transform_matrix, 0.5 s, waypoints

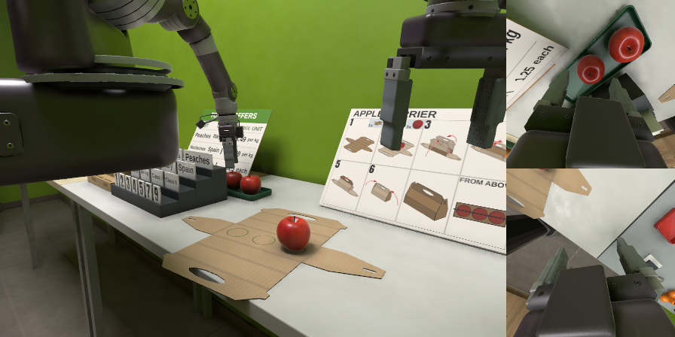R 372 -323 241, 7 12 -99, 87 -50 0, 94. L 512 379 97, 6 -4 -100, -62 -78 -1, 77. Base. Camera 6 -500 277, 55 81 -20, 83 -56 -1
right matrix: 0.492 0.868 0.070 0.372 0.859 -0.497 0.122 -0.323 0.141 0.001 -0.990 0.241; gripper: 0.094
left matrix: 0.781 -0.621 0.059 0.512 -0.620 -0.784 -0.039 0.379 0.071 -0.006 -0.997 0.097; gripper: 0.077
base: 0.000 0.000 0.000

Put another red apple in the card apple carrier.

right matrix: 0.492 0.868 0.070 0.372 0.859 -0.497 0.122 -0.323 0.140 0.000 -0.990 0.241
left matrix: 0.781 -0.621 0.061 0.514 -0.620 -0.784 -0.039 0.378 0.072 -0.007 -0.997 0.043
